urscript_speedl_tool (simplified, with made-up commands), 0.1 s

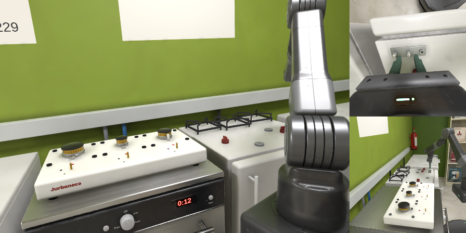R 577 303 1002, 0 100 0, -93 0 -36, 34. Base. Camera 1215, -1 23 97, 100 7 0

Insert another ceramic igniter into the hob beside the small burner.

speedl(in_tool([0.001, 0.014, 0.001, 0.00, 0.00, 0.00]), a=5)
rq_move(176)
set_base([0.000, 0.000, 0.00])
